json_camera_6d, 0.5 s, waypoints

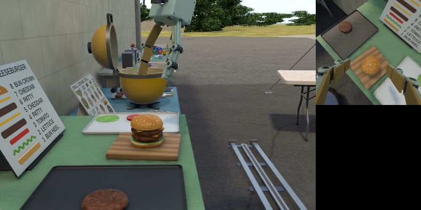R -11 -103 1002, -27 96 2, -59 -18 78, 121. Camera 397, -2 -97 -24
{"arm": {"position": [-0.011, -0.103, 1.002], "rotation": [-0.759, -0.200, -0.620, -0.592, -0.183, 0.785], "gripper": 0.121}}

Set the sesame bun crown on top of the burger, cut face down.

{"done": true}
